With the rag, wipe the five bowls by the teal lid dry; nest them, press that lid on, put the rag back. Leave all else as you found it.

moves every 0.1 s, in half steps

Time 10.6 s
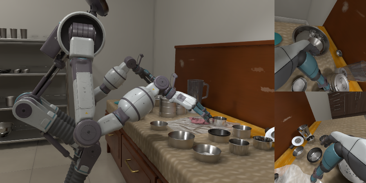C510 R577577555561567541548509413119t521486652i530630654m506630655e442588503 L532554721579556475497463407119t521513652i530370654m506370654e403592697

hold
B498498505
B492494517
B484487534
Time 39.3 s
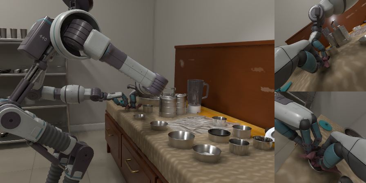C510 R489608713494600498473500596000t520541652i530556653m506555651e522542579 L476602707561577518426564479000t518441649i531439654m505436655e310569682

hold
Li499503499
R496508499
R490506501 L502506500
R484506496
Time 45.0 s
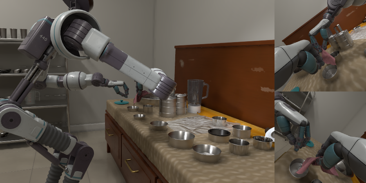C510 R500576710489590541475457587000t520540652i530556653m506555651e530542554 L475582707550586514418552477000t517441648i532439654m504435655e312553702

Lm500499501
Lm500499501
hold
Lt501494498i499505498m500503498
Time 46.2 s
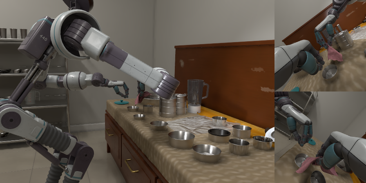C510 R504576698487591538470460587000t520540652i530556653m506555651e532539545 L475582707550585514418552477000t519448651i532435655m504435655e312553702

R535502398496484498500e519470414
R536502396494484497500e511474413 Lt501492497i499507497m501504498
R535502398494484499500e505480416 Lt503482493i498514494m501507496
R535500398494484499500e501478417 Lt504477490i498516492m502509495
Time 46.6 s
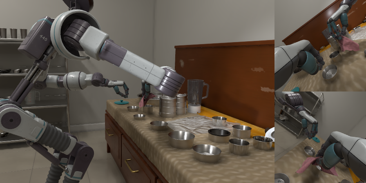C510 R512576676485593534460463584000t520540652i530556653m506555651e535534527 L475582707550585514418552477000t519445650i533439654m505437654e312553702

R536504396494484499500e496480419 Lt503485494i499510496m501506497
R538502396494484499500e494478423 Lt502494498i498504499m501503499
R538502396494484499500e494478425 Lt501502501i497497502m500501500
R535504398492484499500e493476429 Lt500506502i498495502m500499501
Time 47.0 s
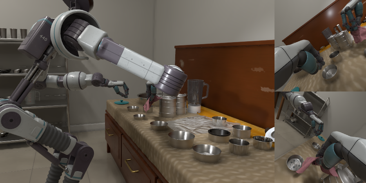C510 R519577654483594529451466580000t520541652i530556653m506555651e533529510 L475582707550585514418552477000t519445650i533438655m505436655e312553702

R535514402490486497500e490476436 Lt501505501m500499500
R532526409489488494500e491478448
R528548425487492494500e493486463
R524566443485496492500 Lt501497499i500503499m500502499
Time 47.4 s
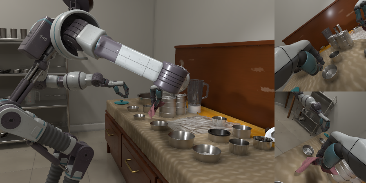C510 R526584636485597521444474579000t520541652i530556653m506555651e531525498 L475582707550585514418552477000t519449651i532435655m505435655e312553702

R517574460485498492500 Lt502486495i499510495m501506497
R512572471489500493500 Lt503477490i498516492m501509495
R506564485493500495500 Lt503481492i498513494m501507496
R503556494 Lt502490496i498506498m500504498
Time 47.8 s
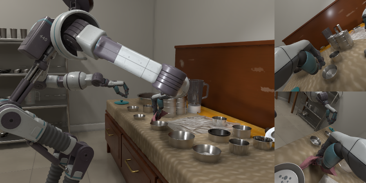C510 R528598631489598514443482580000t520541652i530556653m506555651e530527496 L475581707550585514418552477000t519443649i535442653m505437654e312553702

R500548500 Lt501499500i497499501m500502500
R500542500e497510506 Lt500505502i498495502m500499501
R500524498 Lt500506501i499496501
R500508500 Li500497501
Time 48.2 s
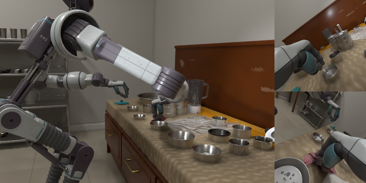C510 R528606630490598514443482580000t520541652i530556653m506555651e529530498 L475582707550586514418552477000t519448650i533436655m505436655e312553702

hold
Lt500501501
Lt501491498i499507497m500503498
R500498500t503515496i499496498m500504501 Lt503480493i498514494m501507496
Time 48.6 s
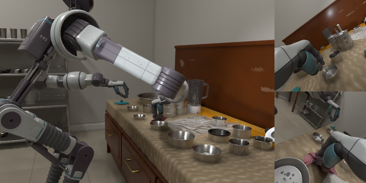C510 R528606631490598514443483580000t520541652i530556653m506555651e529530498 L475582707550586514418552477000t519447650i533438654m505436654e312553702

Rt502497500i500517503m499516502 Lt504476490i498516492m501509495
R500496500t501481502i501536503m499537503 Lt503483493i498511495m501506497
R500496500t502476502i500537501m500533503 Lt502493497i497503498m500504498
R500496500t500481501i499526499m500521501 Lt500503501i496495502m500501499
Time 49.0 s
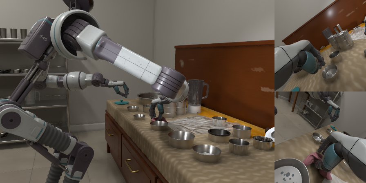C510 R528605631490598514443483580038t521527654i531585656m505586655e529530498 L475582707550586514418552477000t519441648i534443652m505436654e312553702

R500494500i499511499m500510500 Lt500509503i498493503m500500501
R500484500500508500500t500499500
R500470500500518502500m500504500 Lt501508502m500500501
R500460498498526504500 Lt500507502
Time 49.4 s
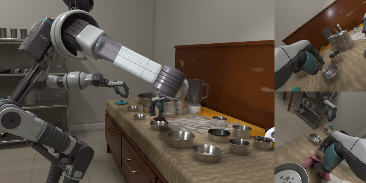C510 R528600631490598514450483585056t522520654i530596655m505596655e529528496 L475582707550585514418552477000t519448650i533436655m505436655e312553702

R500454500498532504500
R500460500499534504500 Lt501499500i500502500m500501499
R498470498502534502500 Lt502487496i499509496m501504497
R496482498502536500500 Lt504477491i498516492m501508495
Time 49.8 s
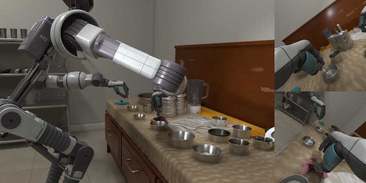C510 R528593630491598515470483594056t522520654i530596655m506596655e529522489 L475582707550585514418552477000t519448651i533437655m505436654e312553702

R496486498502536498500e494478471 Lt504478491
R496490498504534499500e493482475 Lt503487495i497507497m501505498
R496490498504534497500 Lt501498499i497499501m501502499
R496494498504534497500 Lt500506502i497494503m501500501
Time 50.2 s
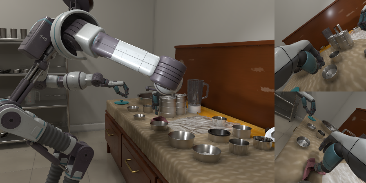C510 R527591630498598519498481598056t522520654i530596655m506596655e527519484 L475582707550585514418552477000t518442649i533440653m505436654e312553702

R496492499504534497500 Lt500508502i499495502m500499500
R496492499504534499500
R496492499504534497500 Li501496501
R496492499504534497500
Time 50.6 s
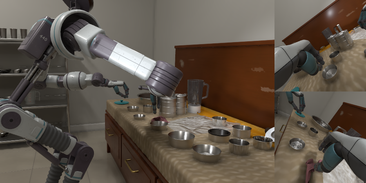C510 R527589630504598521519478596056t522520654i530596655m506596655e523524480 L475582707550585514418552477000t518448650i532436655m505435655e312553702

R496492499504534497500
R496492498504536497500 Lt501493498i499505498m500503499
R498492498504536497500 Lt503483494i498512495m501506497
R496492499502534496500 Lt504476491i498516493m501509496
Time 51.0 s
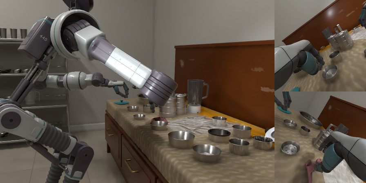C510 R527587630512597523544474586056t522520654i530596655m506596655e517533479 L475582707550585514418552477000t519446650i533438654m505436654e312553702

R496492499502534496500 Lt503483493i499512495m501506497
R496494499502536496500e481548522 Lt501492497i498505498m500504499
R496494499502536496500 Lt500502501i497497501m500501500
R498494500502534496500 Lt500508502i498494502m500499500
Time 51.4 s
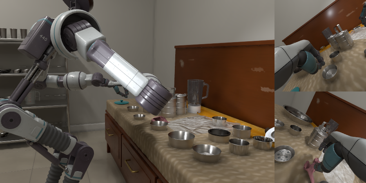C510 R526585630519596521564471571056t522520654i530596655m506596655e513543483 L475582707550586514418552477000t518443649i533439654m504436655e312553702

R496494499502534496500 Lt500507502
R496494499501530496500
R496496501500526498500 Lt500505501i500498501
R498498500500516498500
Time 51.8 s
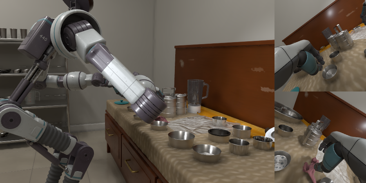C510 R526583629524595519577469556056t522520654i530596655m506596655e509553489 L475582707550586514418552477000t518449651i533435655m505435654e312553702

Lt501494498i499505498m500503499
Lt502483494i498513494m501506497
Lt504476491i498517492m501509496
R500502502t500502500i500499500m500499500 Lt503483494i498511495m501506497
